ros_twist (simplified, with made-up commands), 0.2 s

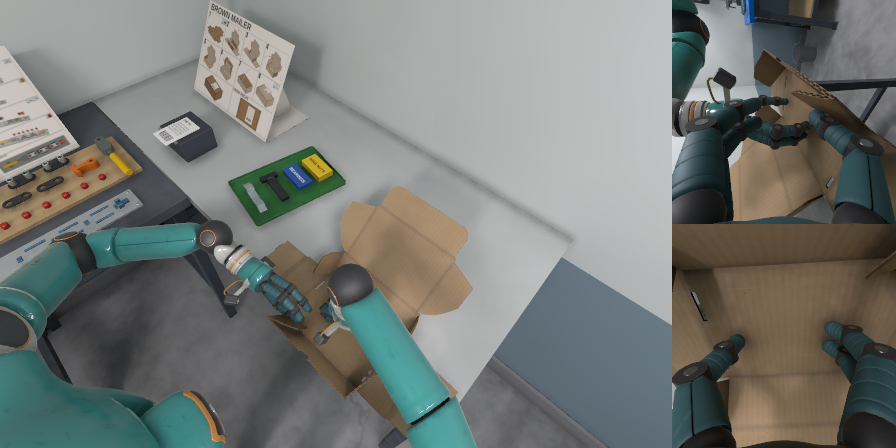R 468 -20 19, 8 2 -100, 0 100 2, 88, tips 0 -53 146, 12 52 147, -12 51 146. L 406 69 70, 12 -94 -33, -3 33 -94, 52, tips 0 37 146, 12 -33 147, -12 -33 147. Base. Camera 240 -182 759, 44 41 -80, 70 -72 2

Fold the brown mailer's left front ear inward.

right_twist: {linear: {x: 0.000, y: 0.000, z: 0.000}, angular: {x: 0.00, y: 0.00, z: 0.00}}
right_gripper: {position: 0.088}
right_thumb: {thumb_x: 0.000, thumb_y: 0.000, thumb_z: 0.000}
right_index: {index_x: 0.000, index_y: 0.000, index_z: 0.000}
right_middle: {middle_x: 0.000, middle_y: 0.000, middle_z: 0.000}
left_twist: {linear: {x: 0.007, y: 0.075, z: 0.015}, angular: {x: 0.00, y: 0.00, z: 0.00}}
left_gripper: {position: 0.047}
left_thumb: {thumb_x: 0.000, thumb_y: -0.022, thumb_z: -0.003}
left_index: {index_x: 0.000, index_y: 0.013, index_z: -0.002}
left_middle: {middle_x: 0.000, middle_y: 0.013, middle_z: -0.002}
cmd_vel: {linear: {x: 0.000, y: 0.000}, angular: {z: 0.00}}
